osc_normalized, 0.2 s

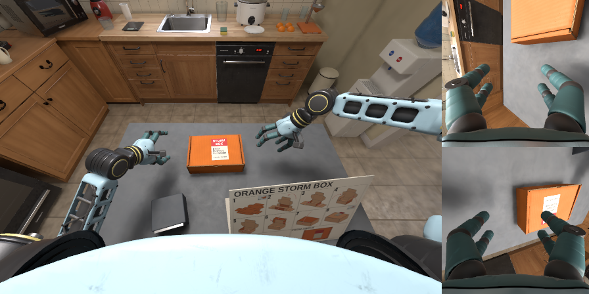R 445 -190 189, 0 40 -92, -1 92 40, 81, tips 19 -49 131, 19 48 131, -19 48 131, -19 -48 131. L 437 229 182, 69 -22 -69, -71 -3 -70, 80, tips 18 48 131, 19 -48 131, -19 -49 131, -19 49 131. Base. Head 0 57. Camera 122 0 664, 54 0 -84, 0 -100 0

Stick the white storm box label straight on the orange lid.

[-0.003, -0.027, 0.004, -0.011, 0.000, 0.006, -0.46, 0.000, 0.000, 0.000, 0.000, 0.000, 0.000, 0.000, 0.000, 0.000, 0.000, 0.000, 0.000, -0.002, -0.003, 0.001, 0.000, 0.000, 0.000, -0.45, 0.000, 0.000, 0.000, 0.000, 0.000, 0.000, 0.000, 0.000, 0.000, 0.000, 0.000, 0.000, 0.000, 0.000, 0.000, 0.000, 0.000]
